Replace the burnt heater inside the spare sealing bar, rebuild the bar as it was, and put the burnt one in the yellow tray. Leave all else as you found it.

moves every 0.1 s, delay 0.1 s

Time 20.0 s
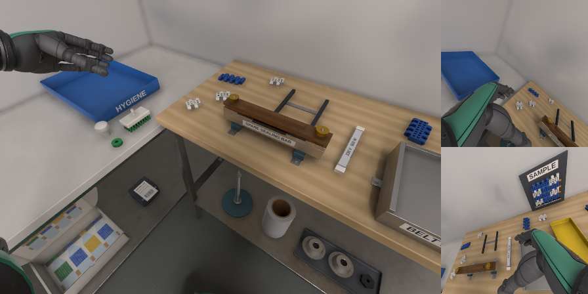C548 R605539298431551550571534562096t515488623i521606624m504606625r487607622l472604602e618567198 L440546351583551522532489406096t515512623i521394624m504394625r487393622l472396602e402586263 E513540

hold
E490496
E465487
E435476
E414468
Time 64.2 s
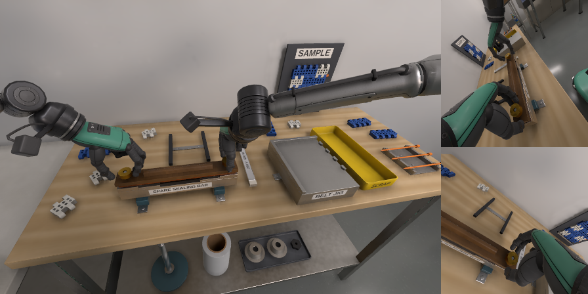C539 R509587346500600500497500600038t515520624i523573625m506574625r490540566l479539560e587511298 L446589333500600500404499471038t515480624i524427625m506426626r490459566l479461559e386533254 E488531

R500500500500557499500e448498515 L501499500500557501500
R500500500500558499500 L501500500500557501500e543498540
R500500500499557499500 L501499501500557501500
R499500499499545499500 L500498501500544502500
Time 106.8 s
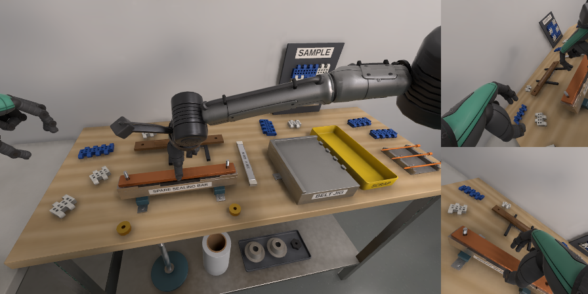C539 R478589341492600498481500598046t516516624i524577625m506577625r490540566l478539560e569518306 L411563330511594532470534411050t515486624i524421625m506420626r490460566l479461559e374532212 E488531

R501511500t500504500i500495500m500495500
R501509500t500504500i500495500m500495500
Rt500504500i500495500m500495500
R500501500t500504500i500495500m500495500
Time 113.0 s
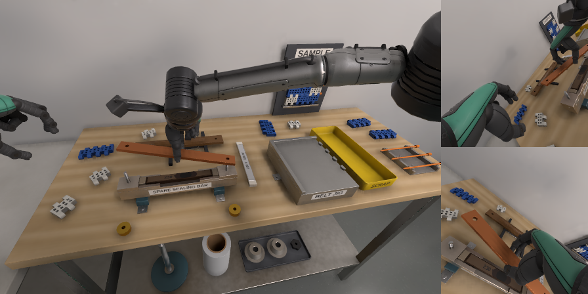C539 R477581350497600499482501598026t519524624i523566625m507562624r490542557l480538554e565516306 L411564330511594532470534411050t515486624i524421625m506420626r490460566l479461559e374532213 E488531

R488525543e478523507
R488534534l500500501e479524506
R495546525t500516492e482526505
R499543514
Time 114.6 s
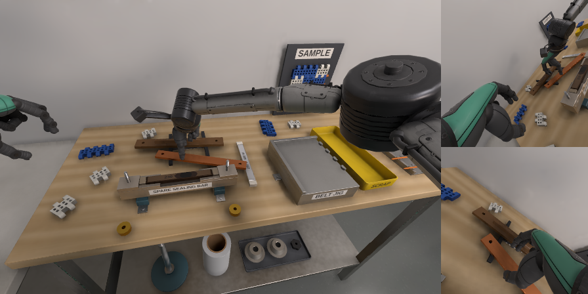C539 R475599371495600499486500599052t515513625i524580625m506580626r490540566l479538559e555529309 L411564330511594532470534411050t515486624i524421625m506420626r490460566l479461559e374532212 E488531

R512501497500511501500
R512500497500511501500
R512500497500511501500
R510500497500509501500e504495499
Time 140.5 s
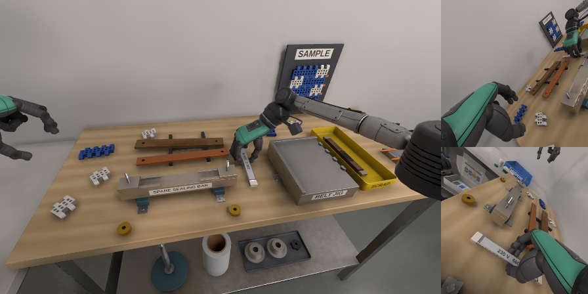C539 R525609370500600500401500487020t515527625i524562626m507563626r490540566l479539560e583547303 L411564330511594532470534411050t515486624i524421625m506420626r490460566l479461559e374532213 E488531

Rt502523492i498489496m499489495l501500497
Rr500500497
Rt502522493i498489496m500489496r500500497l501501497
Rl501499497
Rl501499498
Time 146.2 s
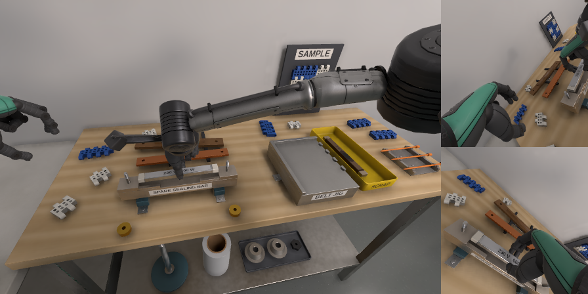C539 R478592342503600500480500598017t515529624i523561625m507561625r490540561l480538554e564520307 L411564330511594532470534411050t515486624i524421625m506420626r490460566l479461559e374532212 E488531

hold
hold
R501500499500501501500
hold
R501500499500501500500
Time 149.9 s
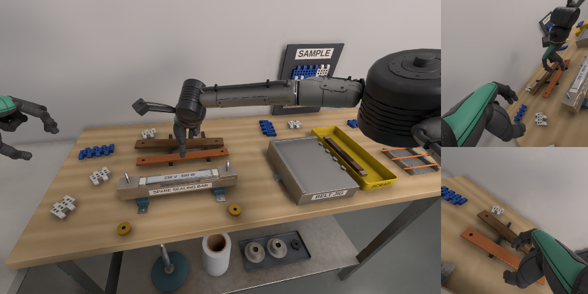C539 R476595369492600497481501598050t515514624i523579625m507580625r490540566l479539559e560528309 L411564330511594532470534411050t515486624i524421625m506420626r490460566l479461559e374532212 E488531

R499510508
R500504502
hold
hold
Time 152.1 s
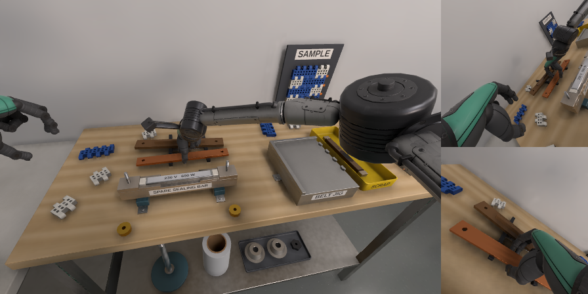C539 R476607373492600498481500598026t515526624i524567625m506567625r490540562l479539556e556534310 L411564330511594532470534411050t515486624i524421625m506420626r490460566l479461559e374532213 E488531

R500486500r500500497l500500498
R500482500
R500480500t504537484r500501497l500501498
R500481499
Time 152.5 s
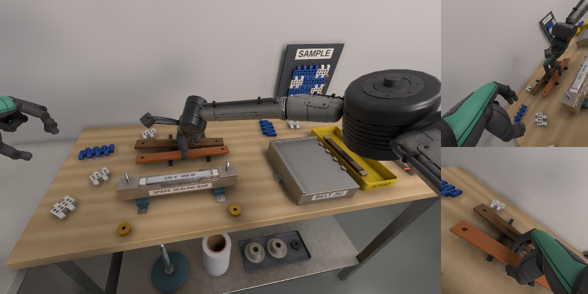C539 R476603372492600498481501598026t515526624i524567625m506567625r490540559l479540553e557532309 L411564330511594532470534411050t515486624i524421625m506420626r490460566l479461559e374532212 E488531

R500487499
Rm499481491r499501499l500501499
hold
hold
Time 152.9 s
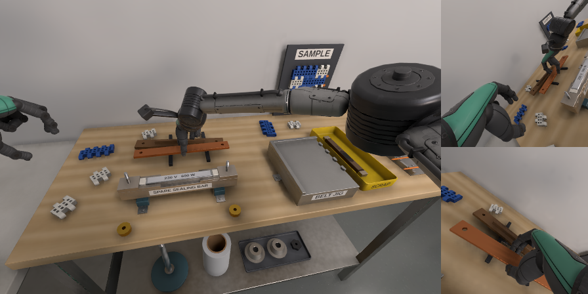C539 R476599372492600498481500598026t515526624i524567625m506567625r490542556l478541551e558531309 L411564330511594532470534411050t515486624i524421625m506420626r490460566l479461559e374532212 E488531

Rr500501499l502497502
hold
Rl502497502
Rl501499502
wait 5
R501486492
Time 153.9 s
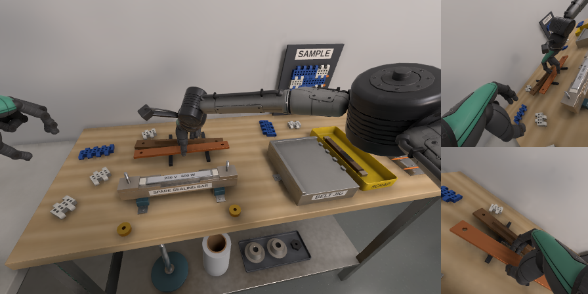C539 R476599372492600498481500598026t515526624i524567625m506567625r490542556l480538554e558531309 L411564330511594532470534411050t515486624i524421625m506420626r490460566l479461559e374532212 E488531

R502474482500499501500e512483498
R503463474e517477496
R504461467500500501500e520476494
R504467459e518479494
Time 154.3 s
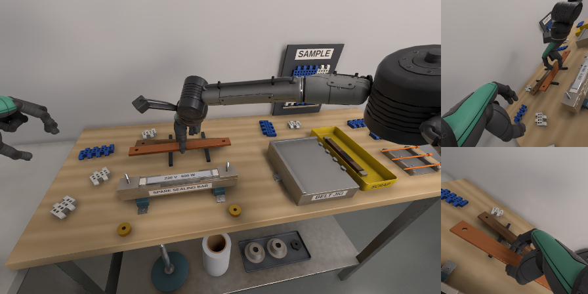C539 R476591366491600498480500598026t515526624i524567625m506567625r490542556l480538554e562525308 L411564330511594532470534411050t515486624i524421625m506420626r490460566l479461559e374532212 E488531

R504479454e518485494
R504489455e513489495
R504496461e510492496
R503503473e505497498
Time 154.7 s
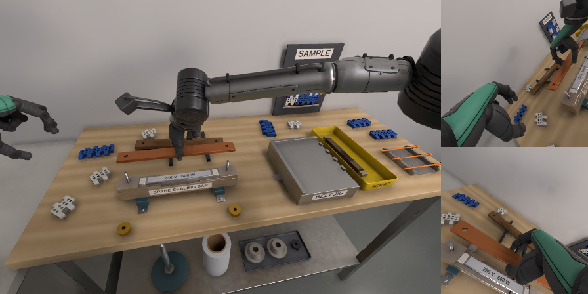C539 R478582347490599499480499598026t515526624i524567625m506567625r490542556l480538554e570518306 L411564330511594532470534411050t515486624i524421625m506420626r490460566l479461559e374532212 E488531

R502508485e501501500
R501505494
hold
hold
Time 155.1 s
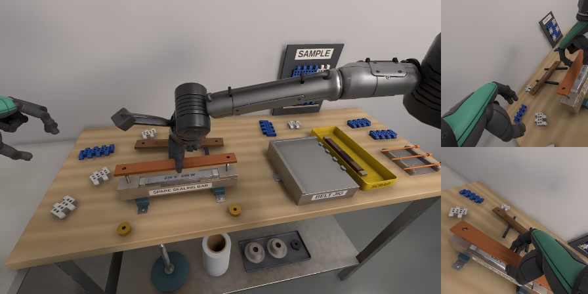C539 R478585341490599498480500598026t515526624i524567625m506567625r490542556l480538554e571518305 L411564330511594532470534411050t515486624i524421625m506420626r490460566l479461559e374532212 E488531

hold
hold
R499499500
R499500500
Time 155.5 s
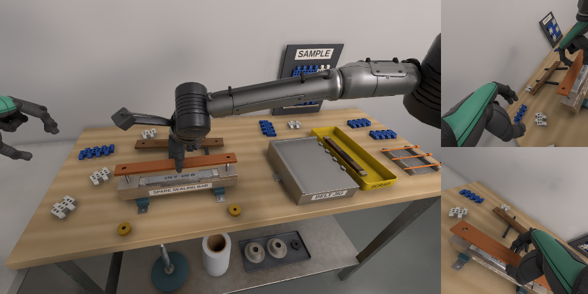C539 R478584341490599498480500598026t515526624i524567625m506567625r490542556l480538554e571518305 L411564330511594532470534411050t515486624i524421625m506420626r490460566l479461559e374532212 E488531

R500500499
R500499498
R500499498500501500500
R500500499
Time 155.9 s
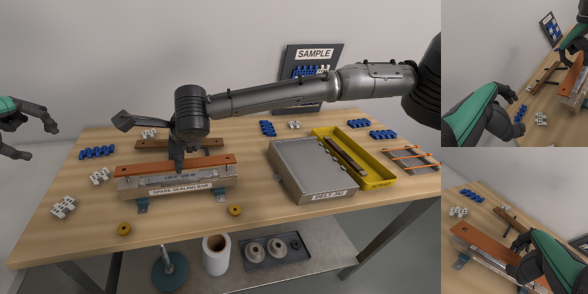C539 R478585341490599498480500598026t515526624i524567625m506567625r490542556l480538554e571518306 L411564330511594532470534411050t515486624i524421625m506420626r490460566l479461559e374532212 E488531

hold
R501500500
R501499500
R500500500
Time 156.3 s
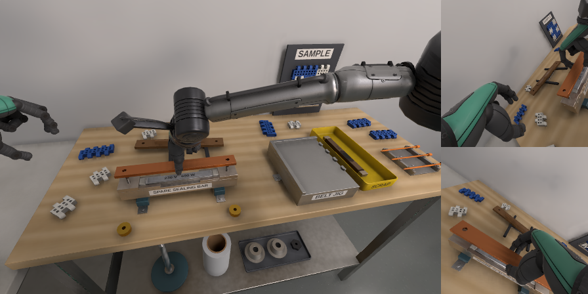C539 R478587341490600498481500598026t515526624i524567625m506567625r490542556l480538554e571519306 L411564330511594532470534411050t515486624i524421625m506420626r490460566l479461559e374532212 E488531

hold
R500500499
hold
hold
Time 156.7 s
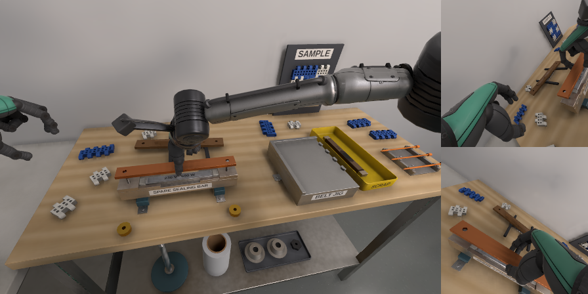C539 R478587341490600498481500598026t515526624i524567625m506567625r490542556l480538554e570519306 L411564330511594532470534411050t515486624i524421625m506420626r490460566l479461559e374532212 E488531

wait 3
R501497499500500499500
R501499499
R500501499
R500503499
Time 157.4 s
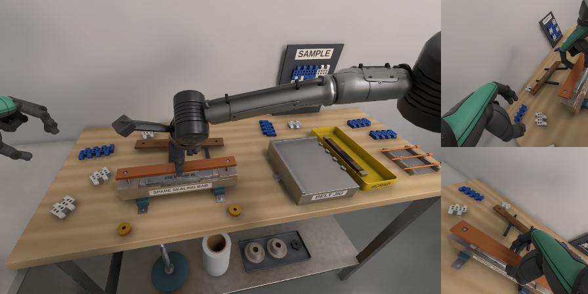C539 R478588341491600498481501598026t515526624i524567625m506567625r490542556l480538554e570519306 L411564330511594532470534411050t515486624i524421625m506420626r490460566l479461559e374532212 E488531

R500503500
R500503500
R500503499
R500503498
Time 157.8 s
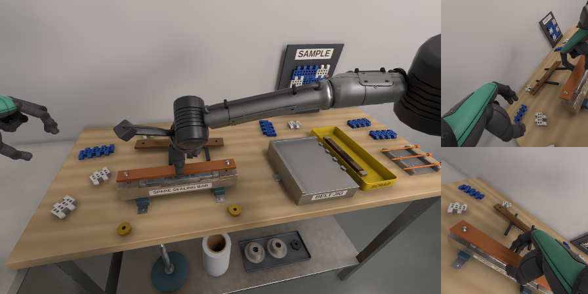C539 R478590341491600498481501598026t515526624i524567625m506567625r490542556l480538554e570520306 L411564330511594532470534411050t515486624i524421625m506420626r490460566l479461559e374532212 E488531

R500502498
R501501500
R501501501
R501501500
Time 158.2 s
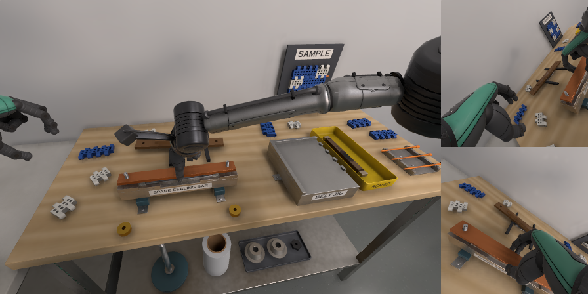C539 R478592341491600498481501598026t515526624i524567625m506567625r490542556l480538554e570521307 L411564330511594532470534411050t515486624i524421625m506420626r490460566l479461559e374532212 E488531

R501501498
R500502498
R499502500
R499501500
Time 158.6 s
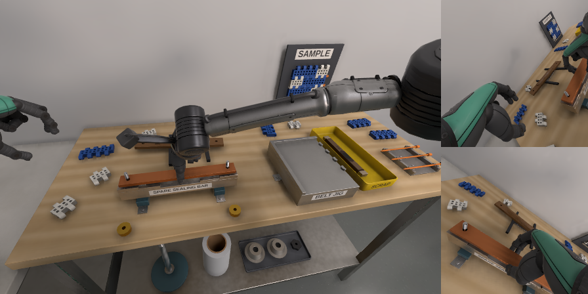C539 R478593341491600498481501598026t515526624i524567625m506567625r490542556l480538554e570522307 L411564330511594532470534411050t515486624i524421625m506420626r490460566l479461559e374532212 E488531

R500501500
hold
R501499499
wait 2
R501501500t503529490i498487496m499485494l499500500
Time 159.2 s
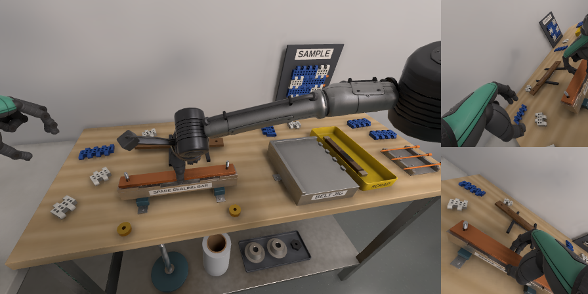C539 R478595341491600498481500598026t515526624i524567625m506567625r490542556l479538554e569523307 L411564330511594532470534411050t515486624i524421625m506420626r490460566l479461559e374532213 E488531

Rt501510498i499495499m500495498l499500500
Rt500499500i500501500m500501500l501500500
Rt500499500i500501500m500501500l501500500
Rt500499500i500502500m500502500
R500499499t500498500i500502500m500502500
R500489499t500494500i500506500m500506500r500499502l500500501e502491498
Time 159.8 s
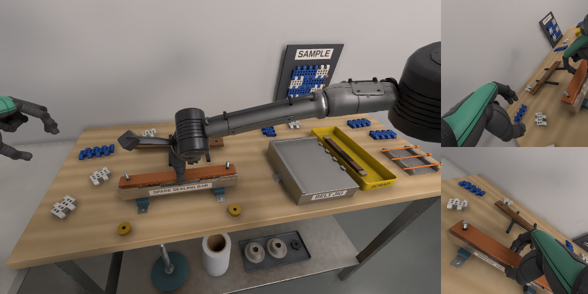C539 R478595341491600498481500598031t516524624i523569625m506569625r490542556l479538554e569523307 L411564330511594532470534411050t515486624i524421625m506420626r490460566l479461559e374532213 E488531

R499478502t500489500i500511500m500510500r500497503l501500502
R498473513500501502500t500487500i500514500m500512500r500498506l500501504
R496475526500503504500t500491500i500509500r500499504
R494483540499505506500i500503500r500500503l500501503
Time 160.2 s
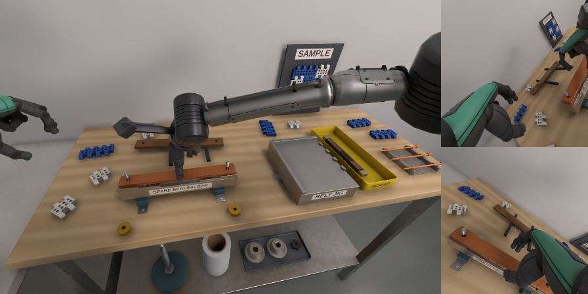C539 R478587343490599498481500598050t515514624i523580625m507579626r490540559l479538556e570520306 L411564330511594532470534411050t515486624i524421625m506420626r490460566l479461559e374532213 E488531

R492493548499506506500r500500502e486507504
R491503551499506506500r500500502e482511505
R491510550500505505500r500500502l500500501e479514505
R492520547t500501500r500500502e475519505
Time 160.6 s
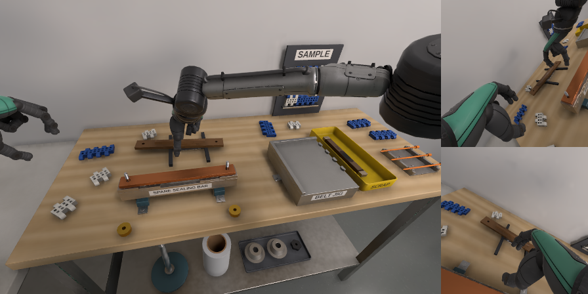C539 R475584362482598497489501599059t515510624i523583625m507583625r490540563l479539559e565522308 L411564330511594532470534411050t515486624i524421625m506420626r490460566l479461559e374532213 E488531

R492525544r500500502e471522504
R492528540501500501500r500500502e470523502
R493526536
R494521529
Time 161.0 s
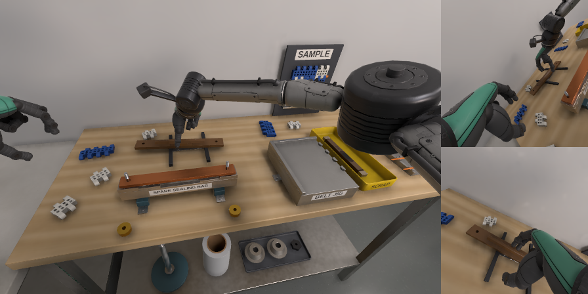C539 R471593380480598497491501600058t515510624i523583625m507583625r490540565l478539560e553531309 L411564330511594532470534411050t515486624i524421625m506420626r490460566l479461559e374532213 E488531

R496515520
R498508510
R499503503
hold
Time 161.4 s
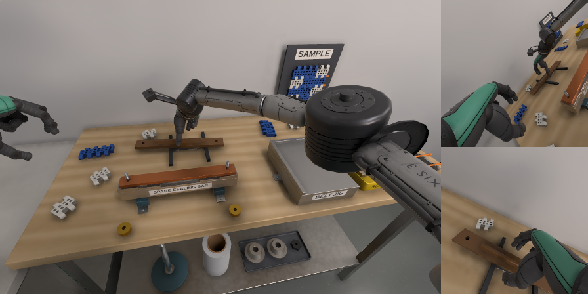C539 R470600389480598497491501600058t515510624i523583625m507583625r490540566l478539560e544538308 L411564330511594532470534411050t515486624i524421625m506420626r490460566l479461559e374532212 E488531

hold
R501504500t500503500i500497500m500497500
R501509501500501500500t500505500i500495500m500495500
R502512500i500495500m500495500
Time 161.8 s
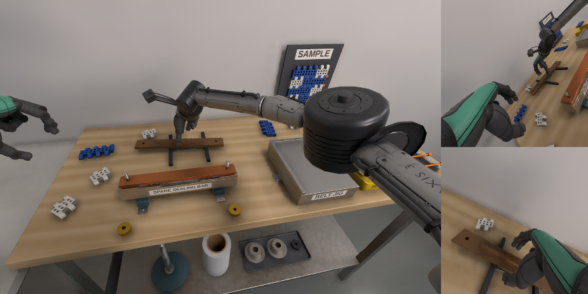C539 R470601390479598498491500600057t515511624i523582625m507583625r490540566l478539560e544538309 L411564330511594532470534411050t515486624i524421625m506420626r490460566l479461559e374532213 E488531

R501512500t500504500i500495500m500495500
R501510500t499504500i500495500m500495500
R500508500t499504500i500495500m500495500
R500505499t500504500i500495500m500495500
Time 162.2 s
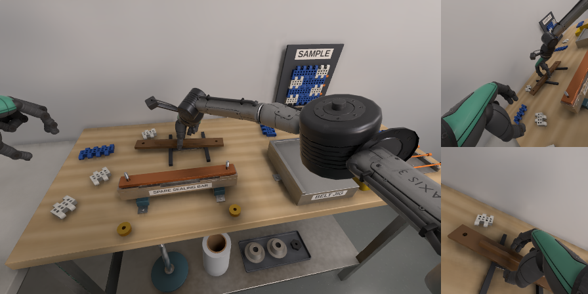C539 R470605390479598498492500600047t516515624i523577625m506577625r490540566l478539560e543541308 L411564330511594532470534411050t515486624i524421625m506420626r490460566l479461559e374532213 E488531

Rt500504500i500496500m500495500
Rt500504500i500501500m500499500
Rt500501500i501500500m500499500
Rt501514497i500493499m500493498r500500499l501500499
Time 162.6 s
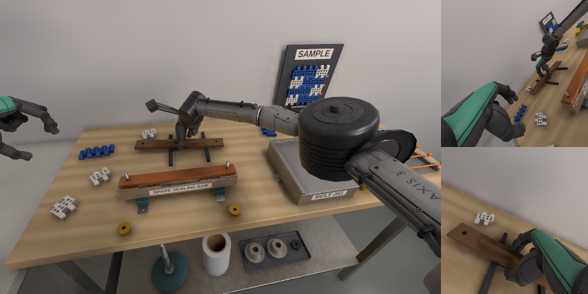C539 R470607390479598498492500600039t515520625i524573625m507573626r490540566l478539560e543542308 L411564330511594532470534411050t515486624i524421625m506420626r490460566l479461559e374532213 E488531

Rt502527492i499486497m499486495r500500497l501500497
Rt504536487i498482495m499482493
Rr500500497
Rt504536487i498481495m499481493r500500497l501500497
R500498500
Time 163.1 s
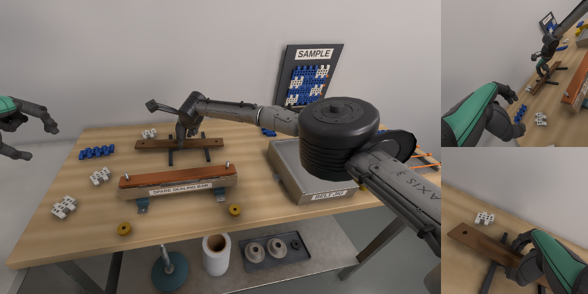C539 R470607390479598498492500600034t515522624i524571625m506571625r490540562l479539557e543542308 L411564330511594532470534411050t515486624i524421625m506420626r490460566l479461559e374532213 E488531

R500495500r500500497
R500491500r500500497l500500498
R500486500
R500484500
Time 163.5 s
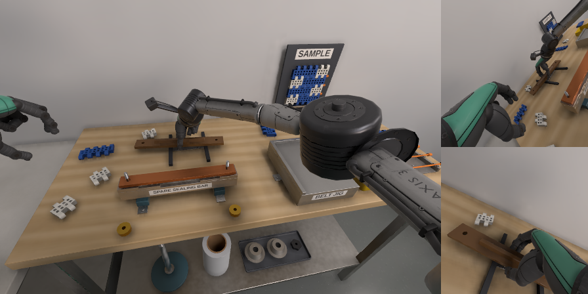C539 R470605389479598498492500600034t515522624i524571625m506571625r490540559l479539554e543541308 L411564330511594532470534411050t515486624i524421625m506420626r490460566l479461559e374532212 E488531

R501483500r500501498l500501499
R501484500
R500489499
Rr499501499l500501499
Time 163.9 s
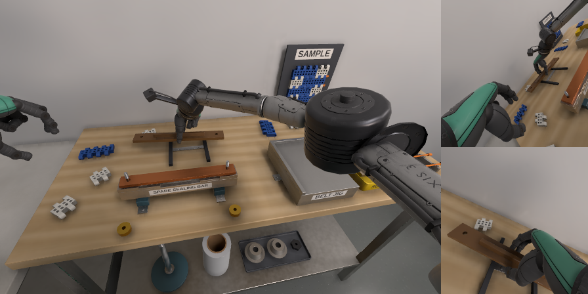C539 R470600390479598498492500600034t515522624i524571625m506571625r491540557l479540552e544538309 L411564330511594532470534411050t515486624i524421625m506420626r490460566l479461559e374532212 E488531

hold
hold
R501498500r500501500l502498502
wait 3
Rl501499501
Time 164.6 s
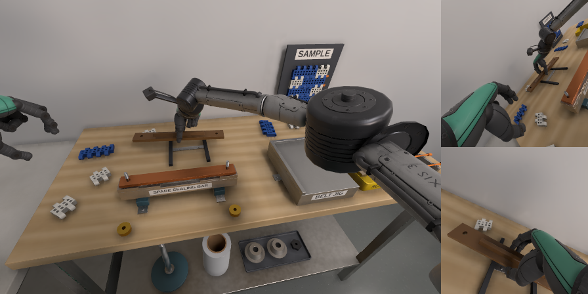C539 R470599390479598498492500600034t515522624i524571625m506571625r490542557l480539553e545538309 L411564330511594532470534411050t515486624i524421625m506420626r490460566l479461559e374532212 E488531

hold
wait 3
R502492489500499500500e512490502
R504485478500498500500e525482502
R506479468500497500500e531478502
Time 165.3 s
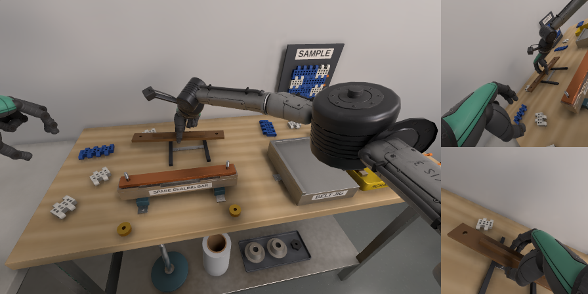C539 R471597387479598498491500600034t515522624i524571625m506571625r490542557l480538554e547537309 L411564330511594532470534411050t515486624i524421625m506420626r490460566l479461559e375532212 E488531

R507476463500496500500e532478500
R507475459500495500500e533480498
R507474458500495501500e532481496
R507476456499496501500e530482494
